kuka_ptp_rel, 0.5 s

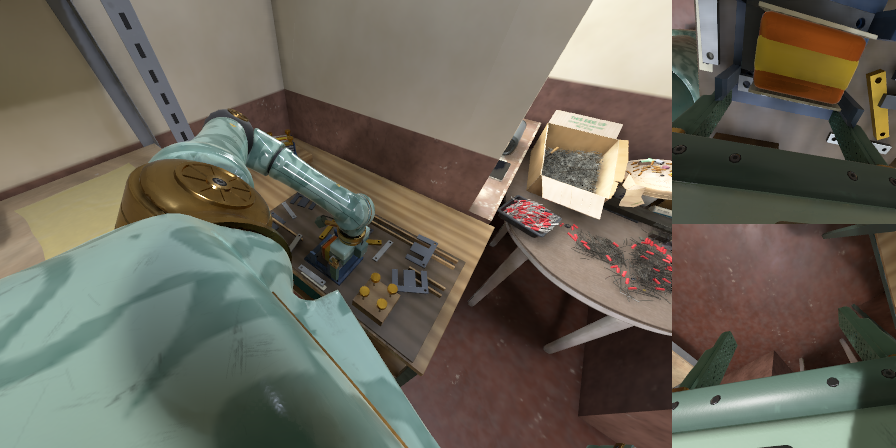R joints 66 47 -77 122 108 -114 110, 370 -187 976, 0 -1 -100, 0 100 -1, 110. L joints 56 77 -90 120 82 -77 2, 301 369 867, -2 3 -100, 94 35 0, 105. Torso joints 401. Base. Head 60 48. Camera 86 68 1437, 34 58 -74, 86 -51 0

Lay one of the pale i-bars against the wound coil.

L: PTP_REL {A1 0.29, A2 -1.40, A3 0.18, A4 0.05, A5 0.24, A6 -1.25, A7 1.63}
L: GRIP(103.0)
